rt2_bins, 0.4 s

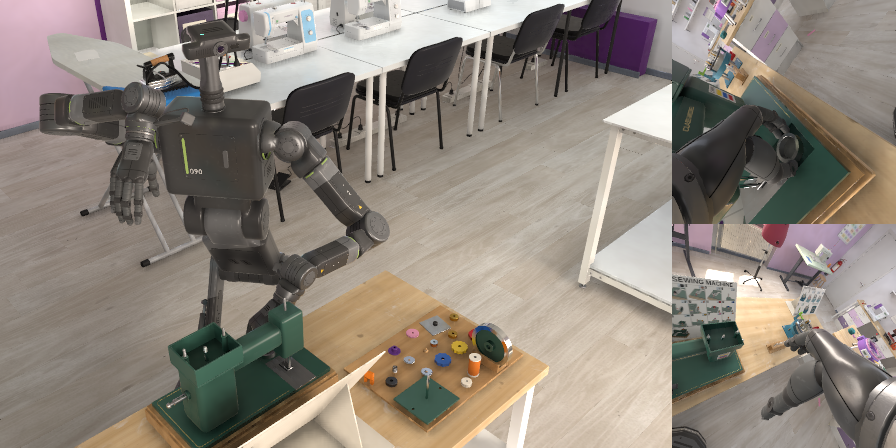R 504 9 534, 0 0 -100, 100 0 0, 96, tips 15 -12 123, 21 106 124, 4 106 125, -13 107 122, -28 104 102. L 407 224 75, 11 8 -99, -59 80 0, 45, tips 14 -18 124, 24 -78 125, 6 -78 125, -10 -43 56, -22 -42 51. Base. Camera 1722 621 1280, -84 -14 -52, -16 99 -1

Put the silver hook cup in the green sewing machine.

0 128 128 128 128 128 128 0 128 128 128 128 128 128 128 128 128 128 128 128 128 128 128 128 128 128 128 128 128 95 129 135 129 127 125 128 128 125 128 128 130 134 128 130 133 128 128 128
